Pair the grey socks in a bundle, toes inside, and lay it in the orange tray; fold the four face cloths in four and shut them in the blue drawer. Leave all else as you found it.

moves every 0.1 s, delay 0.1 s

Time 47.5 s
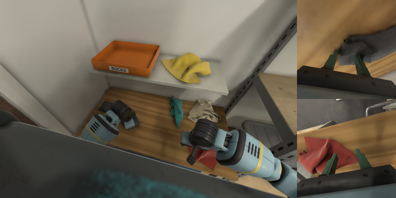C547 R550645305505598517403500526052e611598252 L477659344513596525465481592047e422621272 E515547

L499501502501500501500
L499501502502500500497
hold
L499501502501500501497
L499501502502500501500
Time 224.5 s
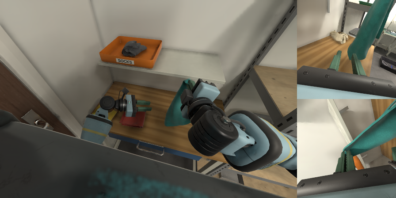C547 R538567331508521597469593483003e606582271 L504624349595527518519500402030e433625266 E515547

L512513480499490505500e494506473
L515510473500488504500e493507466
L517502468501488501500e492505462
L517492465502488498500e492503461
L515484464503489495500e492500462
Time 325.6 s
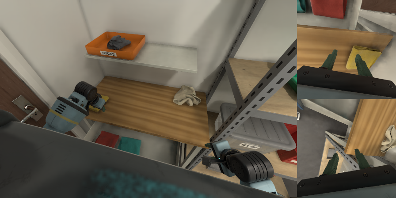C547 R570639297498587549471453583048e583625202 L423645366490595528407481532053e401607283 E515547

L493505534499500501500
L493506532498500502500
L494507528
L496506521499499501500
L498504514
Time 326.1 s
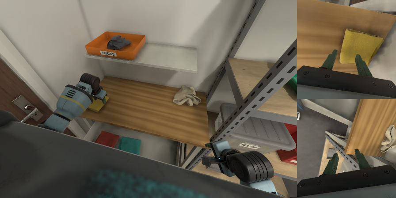C547 R570639297498587549471453583048e583625202 L420648383488596525408480532053e409602296 E515547

L499502508
L500501503
hold
hold
L500503500
L499505500
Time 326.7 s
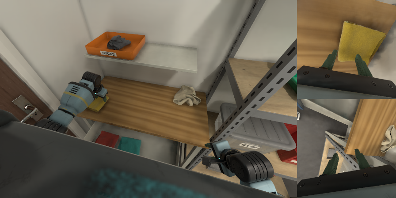C547 R570639297498587549471453583048e583625202 L419649386487596525407479532053e410601298 E515547

L500508500
L500510500
L500512500
L500513500
L500512500
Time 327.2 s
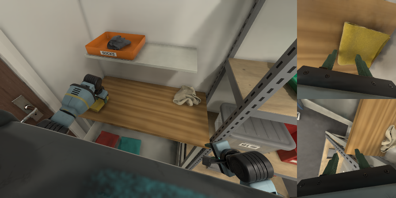C547 R570639297498587549471453583048e583625202 L419655386487596524407479532053e412602297 E515547

L500510500
L500507500
L500505500
hold
hold
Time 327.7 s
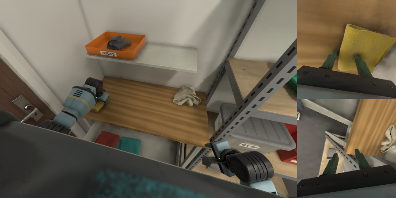C547 R570639297498587549471453583048e583625203 L419658386487596525407479532053e412602297 E515547

L500502500500500500497
L499502500
L498502501500500501497
hold
L498502501500500501497
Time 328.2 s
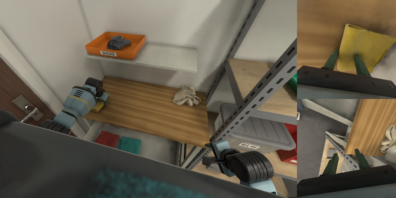C547 R570639297498587549471453583048e583625203 L419658386486596525408479532047e412602297 E515547

hold
L497501501500500501497
hold
L498501501501500501497
L498501501
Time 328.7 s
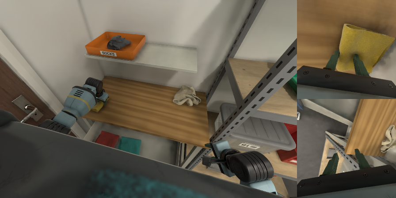C547 R570639297498587549471453583048e583625202 L418659386485596525408477532039e412602297 E515547

L498501500500500500497
L498501501
L498501501500500500497
L498501500500500501500
L499501500500500501497
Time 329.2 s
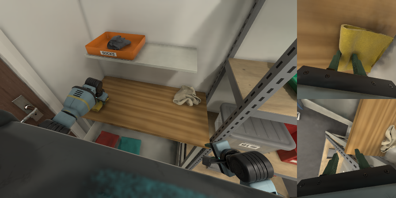C547 R570639297498587549471453583048e583625202 L417658387484595526408476532033e412602297 E515547

L499501501
L499502500500500500497
L499501500
L499501500500500500497
L498502501
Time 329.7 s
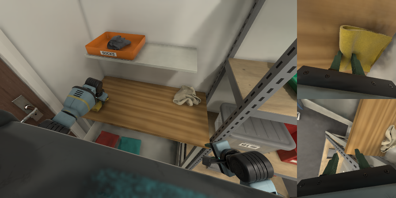C547 R570639297498587549471453583048e583625202 L416658387483595526408475532025e412602297 E515547

L498502501500500501497
hold
L499502500500500500497
hold
L499502500500500500497
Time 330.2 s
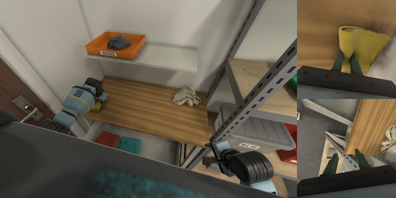C547 R570639297498587549471453583048e583625203 L416658387482595526409474532020e412602297 E515547

hold
hold
L499502500500500500495
hold
L500503500500500500495
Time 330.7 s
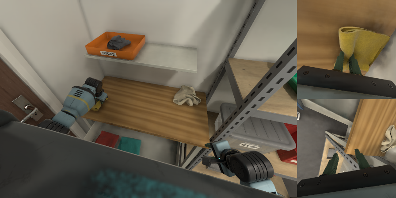C547 R570639297498587549471453583048e583625203 L415658388482595527409474531015e412602298 E515547

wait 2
L499499500499500499500
L497494500499500497495
L496488501499500495500
L495482500499501495504
L496477500499501494500
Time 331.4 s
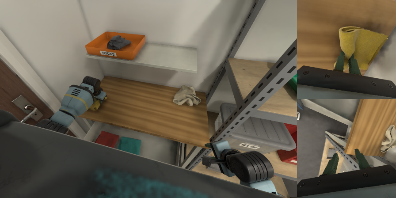C547 R570639297498587549471453583048e583625202 L414654387487596526408478532013e409600297 E515547

L498475500499500494500
L499472500499500495500
L501470500499500496500
L501469500500500496500
L501469500500500496500
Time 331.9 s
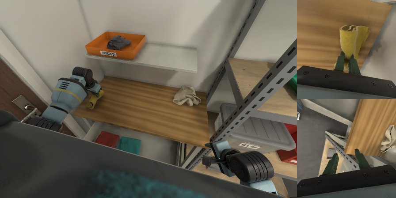C547 R570639297498587549471453583048e583625202 L414639388495597525406487532013e405597299 E515547

L501474499500500496500
L501480499500500496500
L501488497500500497500
L502493494500500498500
L503497487500500498500
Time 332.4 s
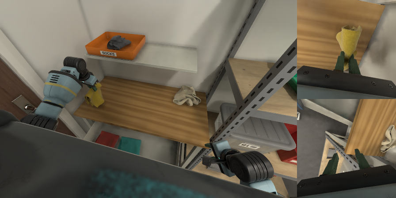C547 R570639297498587549471453583048e583625202 L414628386501597526406492532013e403595299 E515547

L505498481501500497500
L506499475
L507499470500501498500
L506499468500500498500
L506499468501500498500
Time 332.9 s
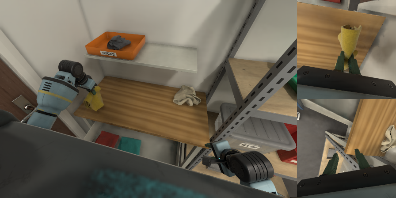C547 R570639297498587549471453583048e583625202 L417626374504596527406495533013e397601287 E515547

L506500469
L504500470500500498500
L503501472499500498500
L502504473498500499500
L501506472498499500500e486500479
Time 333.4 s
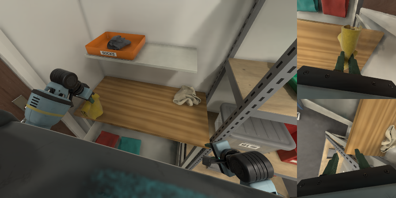C547 R570639297498587549471453583048e583625202 L420626357506596528406496533013e392606275 E515547

L500508471498499500500e483497477
L500510472498500500500e488500477
L500511473498500500500
L500513475
L499514479499499500500
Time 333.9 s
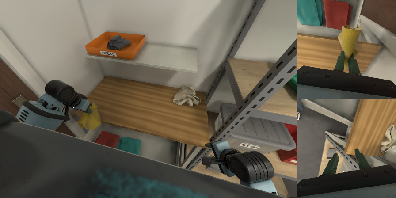C547 R570639297498587549471453583048e583625202 L420631342505597526405496532013e386606261 E515547

L499515483498499500500
L499516486497500500500
L498519489497500501500
L497522491498499502500
L498522494498499502500
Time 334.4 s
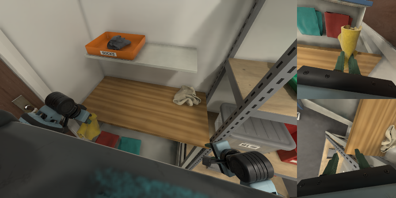C547 R570639297498587549471453583048e583625202 L419641333503598522405496531013e386608254 E515547

L499520496498500502500
L499515497
L500510499499500501500
L500505500
hold
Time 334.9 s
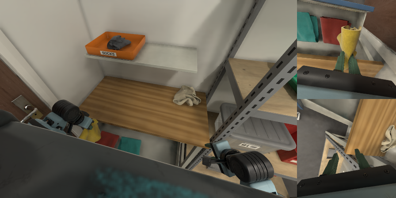C547 R570639297498587549471453583048e583625202 L418649332499598520405493531013e387609252 E515547

hold
hold
hold
hold
hold
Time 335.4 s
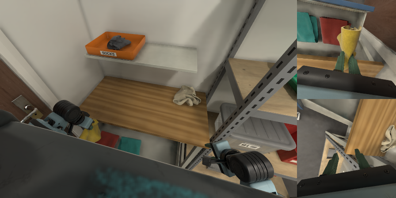C547 R570639297498587549471453583048e583625202 L418649332499598520405493531013e387609252 E515547

hold
hold
hold
hold
L500503500500499501500
L500506500500499503500
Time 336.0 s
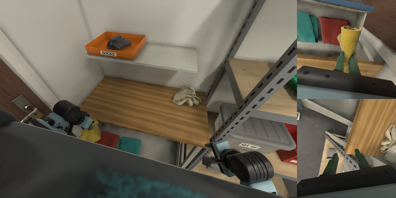C547 R570639297498587549471453583048e583625202 L418650332499598520405492531013e387609252 E515547

L501510500501499505500
L502513499501499506500
L503514499500499507500
L504515499500499508500
L506514499501499508500
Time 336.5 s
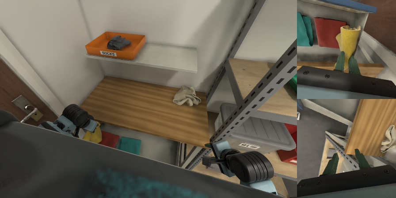C547 R570639297498587549471453583048e583625202 L420657331487597520406481529012e390611254 E515547

L508513498501499507500
L510512497501499506500
L511512497501500505500
L511512497501500505500
L511513497501500505500
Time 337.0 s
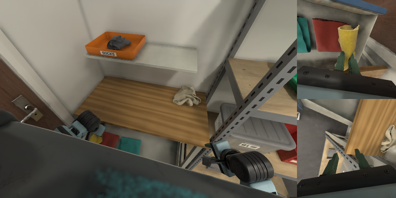C547 R570639297498587549471453583048e583625202 L425664330476595521409471528012e395615255 E515547

L511513496
L511513497500500502500
L510513497501500502500
L511513497501500502500
L511513497501500502500
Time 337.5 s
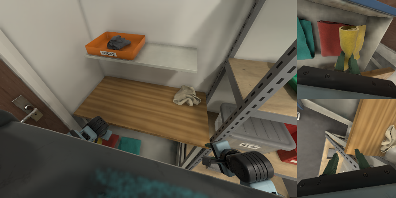C547 R570639297498587549471453583048e583625202 L431671328472593522410467528012e401618254 E515547

L511513498501500502500
L512513497500500502500
L512511498500500502500
L511510499501500502500
L509508499
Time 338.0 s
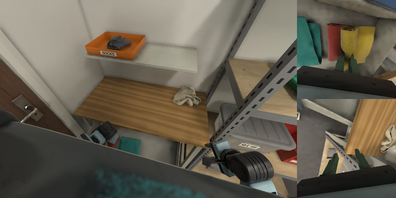C547 R570639297498587549471453583048e583625202 L437678327469592523411463528012e407621255 E515547

L507506499
L503504499500500501500
L501502500
hold
hold
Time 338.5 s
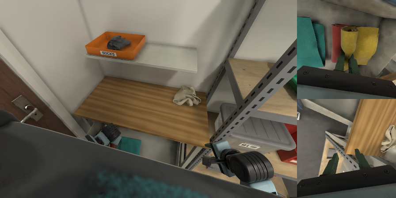C547 R570639297498587549471453583048e583625202 L439680327468592523411463528012e409622255 E515547

hold
L504500498500500499540
L508499497499500498540
L512497497499500496529
L514495497499500494500
L513490496498500493500
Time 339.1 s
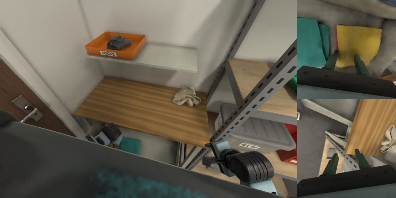C547 R570639297498587549471453583048e583625202 L443679326473594522410467528054e410622254 E515547

L511485497498500493500
L507483498498500493500
L504482498499499494500
L501481499500499495500
L501481499500499495500
